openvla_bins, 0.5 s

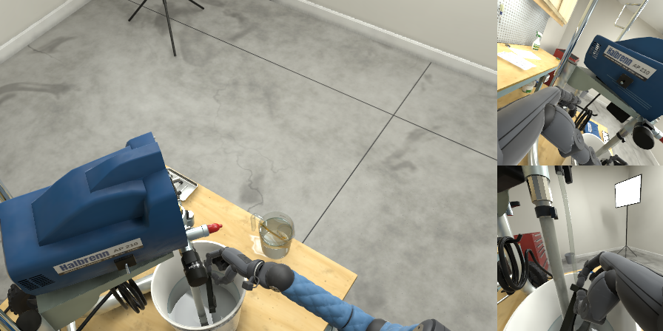R -107 299 1450, -72 52 46, -37 -85 38, 0, tips 16 35 108, 25 54 109, 6 45 63, -14 42 56. L -173 395 1055, 17 -48 86, 99 7 -16, 96, tips 17 13 122, 29 -106 123, 6 -107 125, -18 -107 121. Camera 1649, -3 -61 -79

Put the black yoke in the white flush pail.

131 156 161 132 143 114 0 128 128 128 128 128 128 128 128 128 128 128 128 128 128 128 128 128 128 255 128 128 128 128 128 128 128 128 128 128 128 128
